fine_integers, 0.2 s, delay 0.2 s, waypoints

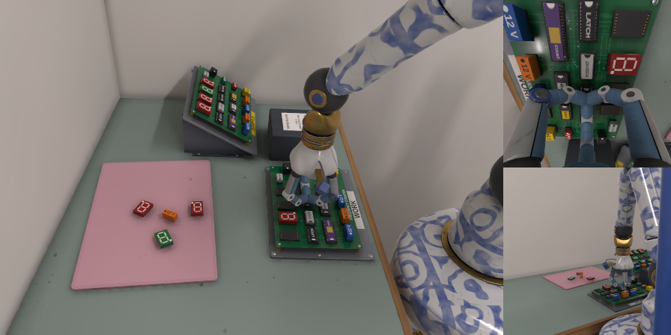R 383 -114 25, -1 0 -100, 88 -48 -1, 0, tips 0 -8 130, 6 3 130, -8 4 130. Base. Camera 534 484 594, -5 -78 -63, -100 1 6
38313,-11363,2517,-26951,-16036,65,0,0,-815,13005,628,257,12976,-755,412,12982,0,0,0

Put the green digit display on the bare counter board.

38233,-11322,5172,-26968,-16220,-25,1472,0,-1476,13251,1334,791,13238,-1258,725,13224,3,-23,0
